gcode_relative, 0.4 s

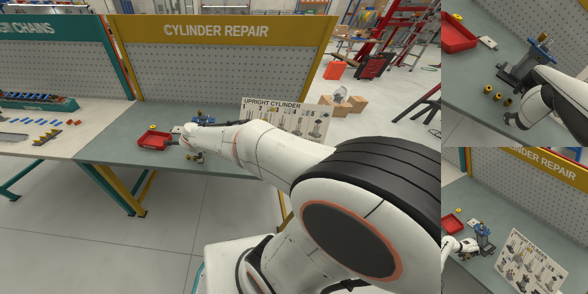R 549 151 37, 6 -1 -100, 96 -27 6, 39, tips 21 25 176, 21 108 178, 9 62 105, -14 58 92, -30 55 83. Base. Camera 23 144 589, 72 -11 -69, -16 -99 0

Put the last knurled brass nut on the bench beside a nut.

G91 G1 X2.8 Y-31.8 Z76.6 A0.2 B0.1 C-2.3 S38.9
M100 (ring) 0.0 -1.1 0.7
M100 (little) -0.1 0.9 1.0
